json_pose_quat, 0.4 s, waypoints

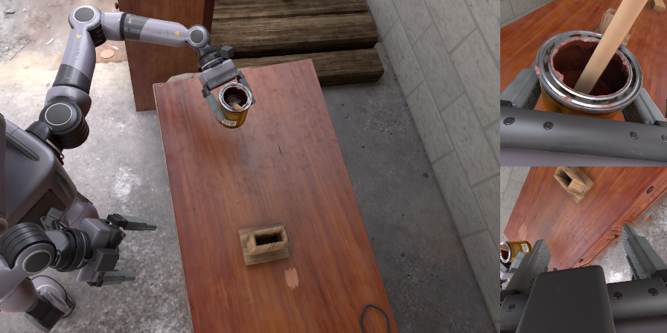R 386 101 1250, 49 48 -73, 17 -87 -46, 94. L 333 568 1080, 87 -36 -35, -38 -92 0, 90. Camera 528 21 2050, -7 40 -91, 83 53 17
{"right": {"position": [0.386, 0.101, 1.250], "rotation": [0.253, -0.930, -0.018, -0.267], "gripper": 0.094}, "left": {"position": [0.333, 0.568, 1.080], "rotation": [0.112, 0.805, -0.161, 0.560], "gripper": 0.090}}

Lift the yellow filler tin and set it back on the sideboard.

{"right": {"position": [0.386, 0.100, 1.250], "rotation": [0.253, -0.930, -0.019, -0.266]}, "left": {"position": [0.308, 0.663, 1.071], "rotation": [0.080, 0.813, -0.114, 0.565], "gripper": 0.080}}
